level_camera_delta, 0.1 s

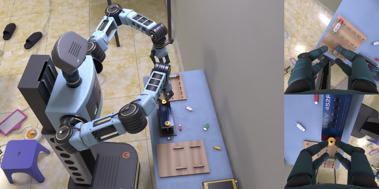R -13 1297 955, -2 100 7, -97 0 -24, 15, tips 19 -15 131, 19 16 131, -19 15 131, -19 -15 131. L -18 1260 1146, 0 100 -1, 62 -1 -79, 17, tips 19 17 131, 19 -17 131, -19 -17 130, -19 17 131. Base. Camera 1411, -7 80 60, 100 9 0

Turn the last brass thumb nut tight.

R490500494500420500500t500500500i500500500m500499500r500501500 L500500500500500500499t500500500i500499500m500500500r500499500 B500500500
